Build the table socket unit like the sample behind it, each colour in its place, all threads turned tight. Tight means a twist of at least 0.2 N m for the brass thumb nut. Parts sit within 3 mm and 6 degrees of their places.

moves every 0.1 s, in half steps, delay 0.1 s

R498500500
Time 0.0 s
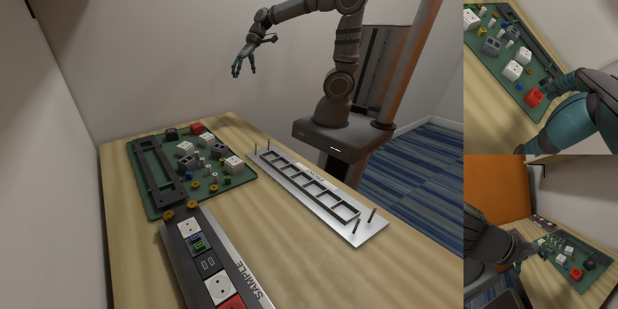C534 R517555486500600500419500441081t513490603i518589604m503590605e601495462

B503497494
B510491480
B516484466
B518482462
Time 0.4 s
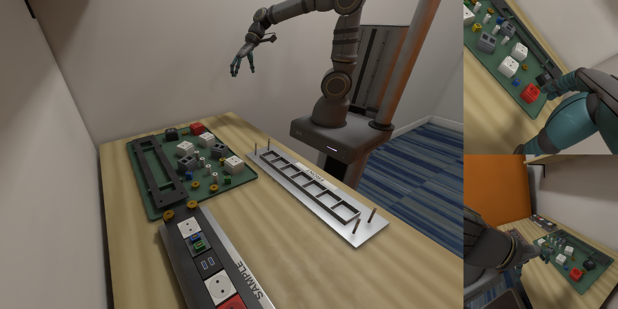C534 R514555492500600500416500446081t513490603i518589604m503590605e596495464

B514486471
R502498500
hold
hold
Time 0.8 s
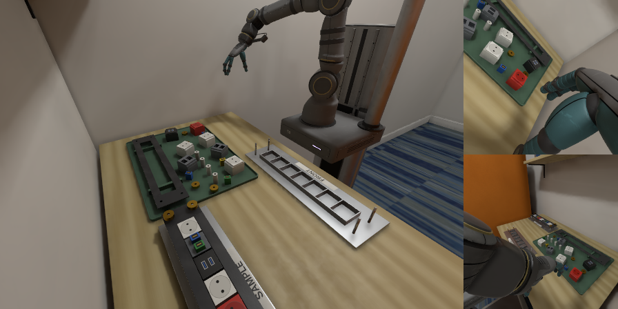C534 R509555499500600500413500450081t513490603i518589604m503590605e591495466

hold
hold
hold
hold
Re502508500
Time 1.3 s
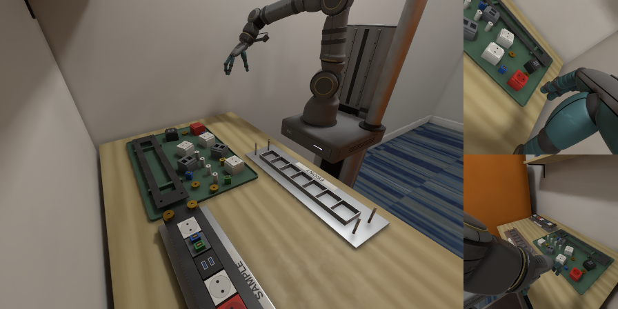C534 R510555498500600500413500450081t513490603i518589604m503590605e591495466

R498498500e502514500
Re504522497
Re504526497
Re504532497
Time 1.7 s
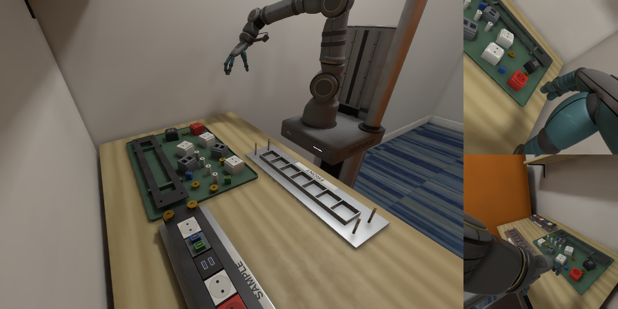C534 R510555498500600500413500450081t513490603i518589604m503590605e591496466

Re504538497
Re504542497
Re502548500
Re502552500
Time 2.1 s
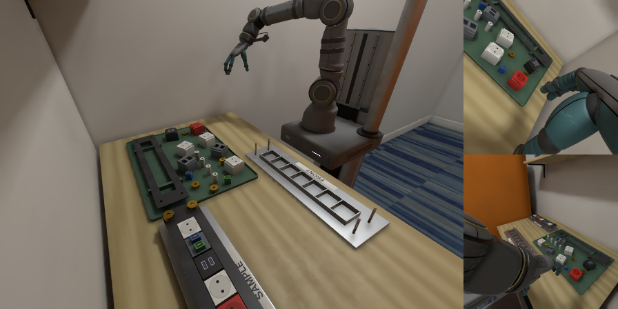C534 R510555498500600500413500450081t513490603i518589604m503590605e592504465

Re500554500
Re498556500
Re496556501
Re496556503
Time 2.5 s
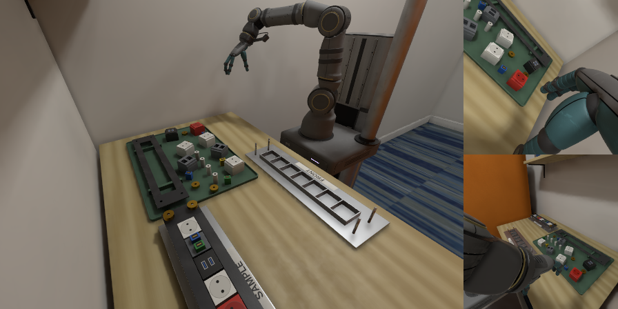C534 R510554498500600500413500450081t513490603i518589604m503590605e592513465

Re494556503
Re492556503
Re490556504
Re491556506
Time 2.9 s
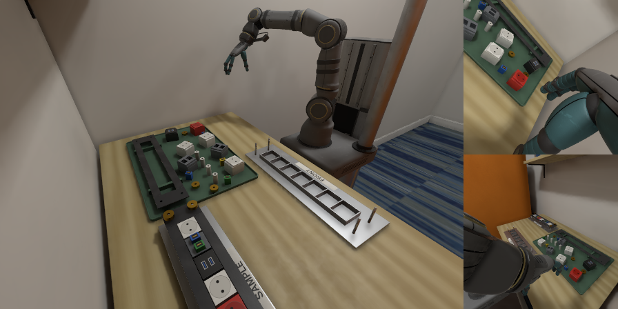C534 R510554498500600500413500450081t513490603i518589604m503590605e591519466

Re489556506
Re487556508
Re485558509
Re483560509
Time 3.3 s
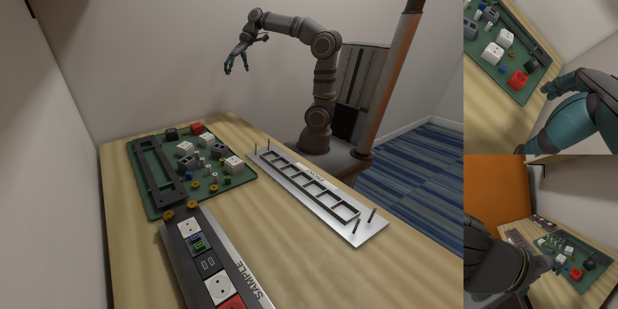C534 R510554498500600500413500450081t513490603i518589604m503590605e589530467

Re483556509
Re485546509
Re487536506
R498502498e491528506
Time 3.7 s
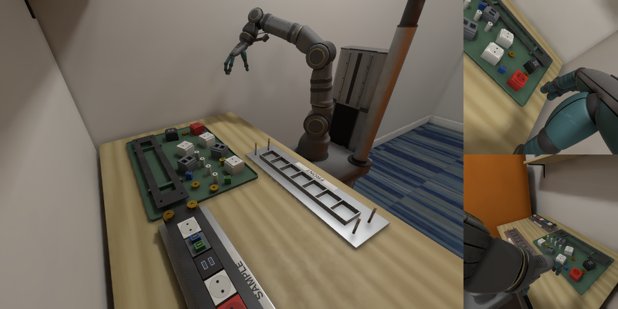C534 R510554498500600500413500450081t513490603i518589604m503590605e587537468

Re493522505
hold
hold
hold
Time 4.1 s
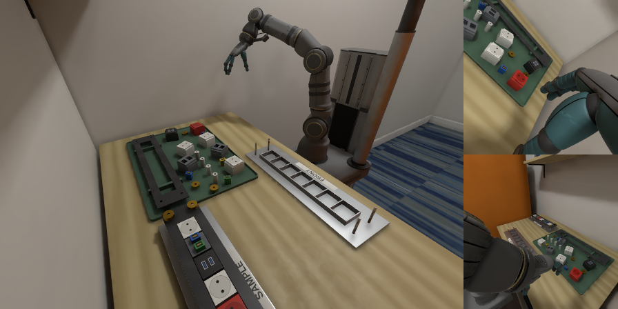C534 R510554498500600500413500450081t513490603i518589604m503590605e585541469

hold
hold
R497512472t500504501i500497501m500496500
R496522440500498500500t500509501i500491501m500491500
R494534404500496500500t500511501i500489501m500488500
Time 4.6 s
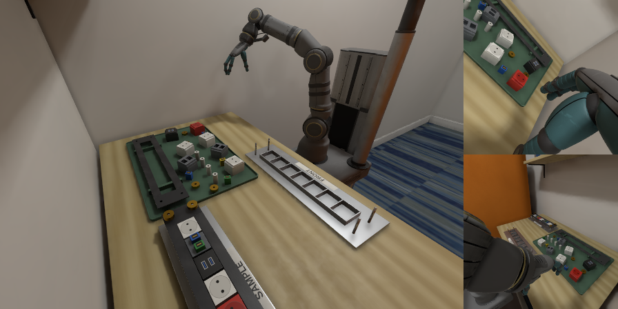C534 R510555497500600500413500450081t513492604i518587605m503587605e588541467

R494540381500496500500t500506500i500495500m500495500
R494546369500494500500t500504500i500497500m500496500
R493548363t500513501i500492501m500495500
R492550361500494500500t500501500i500499500m500498500
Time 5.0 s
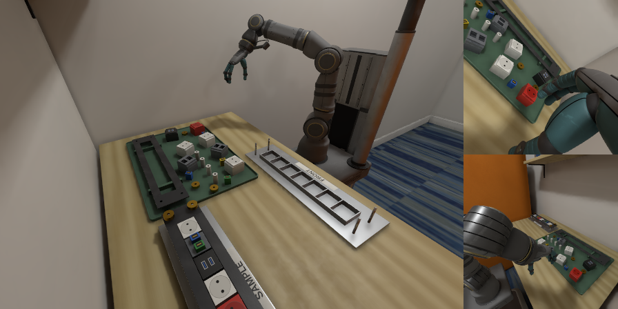C534 R509561481500600500414500448066t513500605i518579606m503579605e595540463

R492550359500494500500i500500499
R492550359500494500500i500503499
R492550359500494500500
R492548359
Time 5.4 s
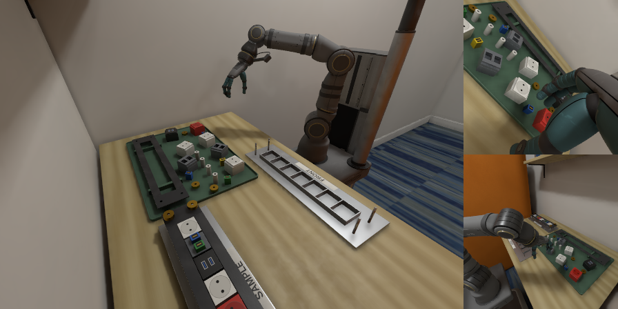C534 R508569459500600500416500446062t513502605i518576605m503577605e602540459

R492548361500494500500
R492548359
R492550361500494500500
R492550359498494500500
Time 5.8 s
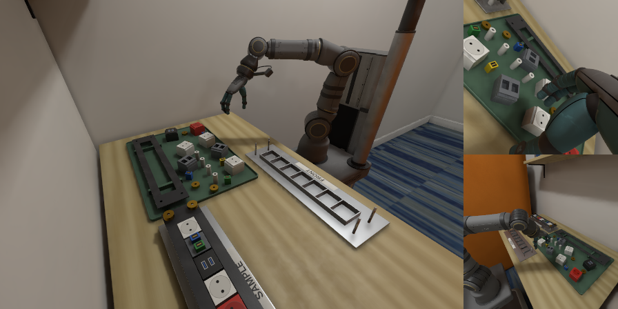C534 R506576437500600501418500443063t513502605i518577605m503577605e603541458

R492550361498494500500
R492548361498494500500
R493548365
R495548377498496500500
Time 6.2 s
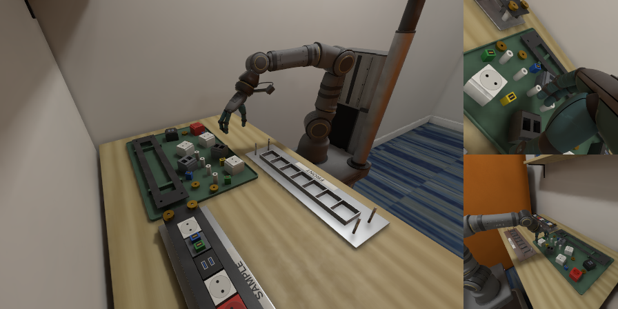C534 R505584415500600501419501441063t513502605i518577605m503577605e598540457

R495544399498496500500
R497532434
R498518464
hold
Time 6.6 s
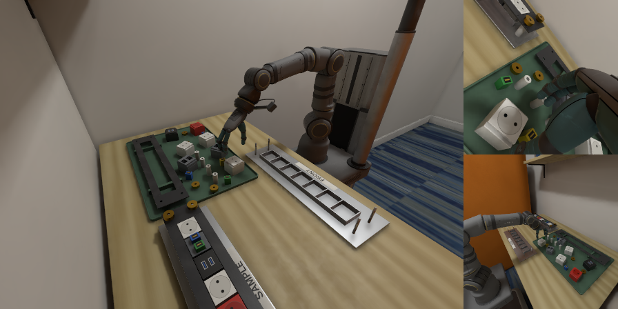C534 R504591398500600500420500439063t513502605i518577605m503577605e589540457

hold
R498500500
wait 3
R496500503
R497500505
